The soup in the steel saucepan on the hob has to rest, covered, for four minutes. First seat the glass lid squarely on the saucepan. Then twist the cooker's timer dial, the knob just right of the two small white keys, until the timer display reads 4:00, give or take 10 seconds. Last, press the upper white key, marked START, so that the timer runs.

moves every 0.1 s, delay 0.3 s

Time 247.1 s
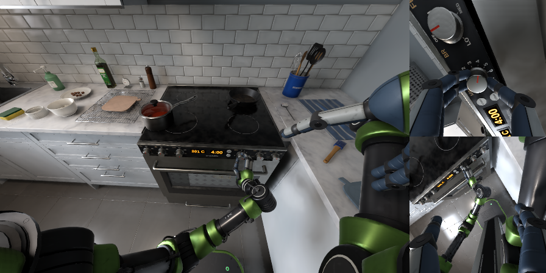C545 R553543283494596527584519450126t500425646i512574647m488574647e609548312 L548641354506501600447585503026t500522644i512479645m488479645e480651260

L499498495t500501500i500497500m500497500
L498499487t500501499i500496500m500495500
L496498479502501500500t500506499i500491500m500491500
L490492476506504499500t500511500i500488501m500489501
L482485479511507499500m500491501
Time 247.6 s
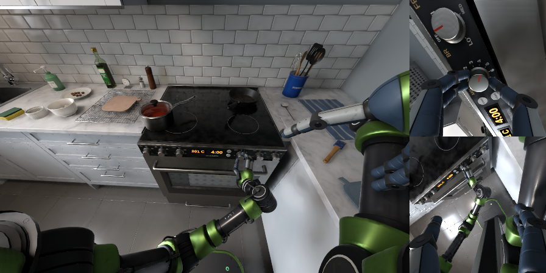C545 R553543283494596527584520450126t500425646i512574647m488574647e609548312 L548641354506500600448585503033t500527645i512477646m488477646e480652260

L475477488515510498500t500505501
L472474496517511498500i500497500m500497500
L475476503516510497500
L481482507513508498500
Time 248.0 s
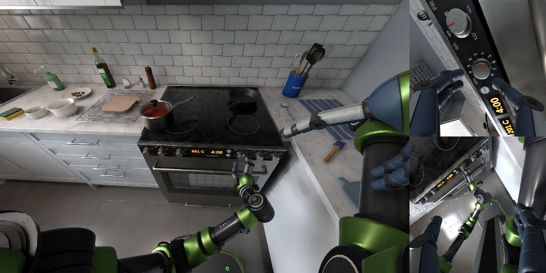C545 R553543283494596527584520450126t500425646i512574647m488574647e609548313 L544638347511493599449585512053t500537645i512466647m488466647e475654256

L489489511
L494493515
L497497517
L499498517
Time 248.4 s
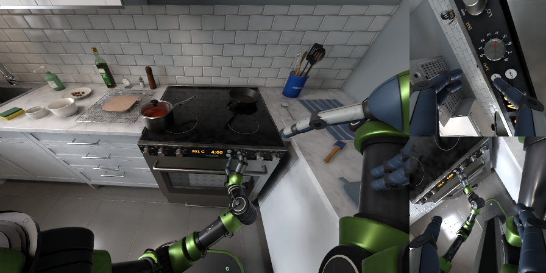C545 R553543283494596527584520450126t500425646i512574647m488574647e609548313 L537630348521476595454583531056t500537646i512464647m488464647e463658252

L499499512
L499499505
L499499494
L498499486
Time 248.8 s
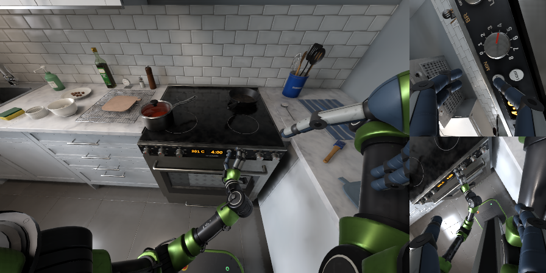C545 R553543283494596527584520450126t500425646i512574647m488574647e609548312 L537629353522475594454582533056t500537646i512464647m488464647e462658253

L498499480
L498499479
L498499484
L499499491
